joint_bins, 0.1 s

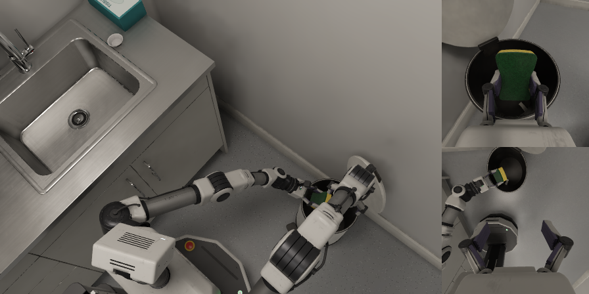R joints 144 2 81 -2 -63 0, 613 -266 779, 0 0 -100, 0 -100 0, 96. L joints 71 -21 26 91 -38 53, 683 -169 388, 30 -83 -47, -94 -34 0, 49. Torso joints 320. Camera 177 -295 2064, 23 34 -91, 66 -74 -11

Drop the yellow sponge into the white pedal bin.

127 128 129 128 129 128 255 126 128 126 126 128 129 125 130
